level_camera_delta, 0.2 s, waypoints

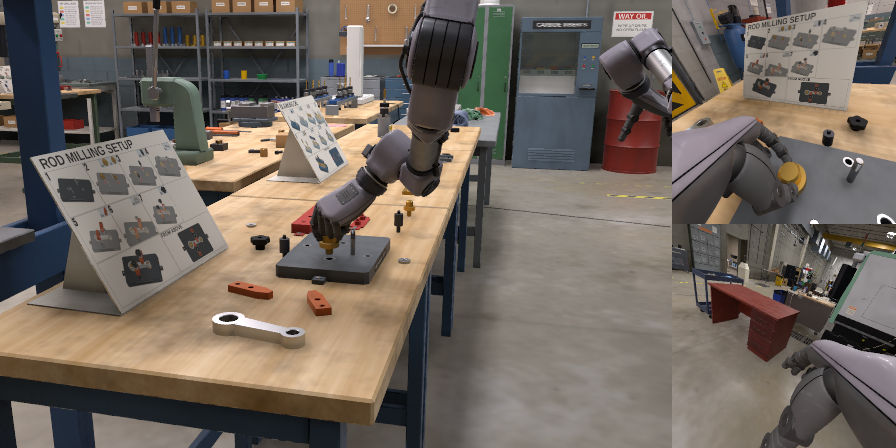R 749 199 1623, 6 94 34, 100 -7 0, 96, tips 15 -12 123, 26 105 124, 5 106 125, -16 106 122, -40 102 103. L -10 365 1311, -13 90 43, 91 -7 42, 12, tips 14 -29 124, 22 -67 126, 5 -45 63, -12 -43 56, -28 -40 51. Base. Camera 440, 0 25 97, 100 0 0

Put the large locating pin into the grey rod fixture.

R500500500501500499500t500500500i500500500m500500500r500500500l500500500 L500502500496500501488t504477492i498525490m500500501r500500500l500501500 B500500500
